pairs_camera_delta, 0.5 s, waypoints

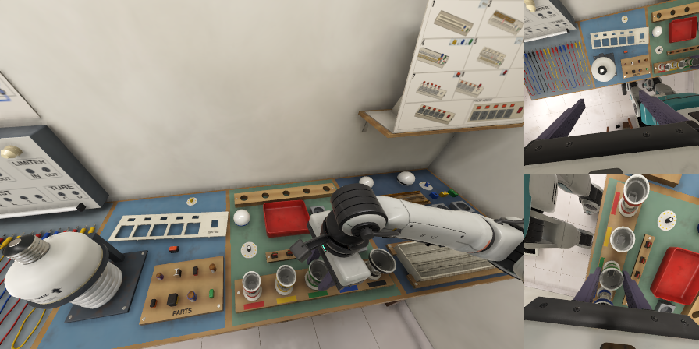R 136 240 438, -1 73 68, -25 -66 71, 50. L -368 19 125, 0 73 68, 99 -7 7, 128. Base. Head -6 43. Camera 549, 0 -73 -68

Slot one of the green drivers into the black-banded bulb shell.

R: position x=+2 y=+0 z=+0 rotation rx=+0.0 ry=+1.1 rz=+0.3 grip=+12 | L: position x=+0 y=+0 z=+0 | base forward=+0 left=+0 turn_left=+0.0
